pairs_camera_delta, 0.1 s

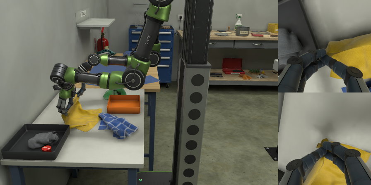R -375 9 1542, -22 91 36, 87 2 49, 0, tips 0 -5 145, 12 4 146, -12 5 147. L -381 100 1316, -22 91 36, 43 -24 87, 0, tips 0 2 143, 12 -6 146, -12 -3 146. Base. Camera 686, 1 -93 -37

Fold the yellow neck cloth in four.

R: position x=+14 y=+1 z=-1 rotation rx=+0.0 ry=+0.9 rz=-0.8 grip=+1 thumb thumb_x=+0 thumb_y=+19 thumb_z=-11 index index_x=+0 index_y=-16 index_z=-8 middle middle_x=+0 middle_y=-17 middle_z=-9 | L: position x=+11 y=+1 z=+0 rotation rx=+0.0 ry=+0.9 rz=-0.8 thumb thumb_x=+0 thumb_y=-16 thumb_z=-9 index index_x=+0 index_y=+14 index_z=-7 middle middle_x=+0 middle_y=+16 middle_z=-8 | base forward=+0 left=+0 turn_left=+0.0
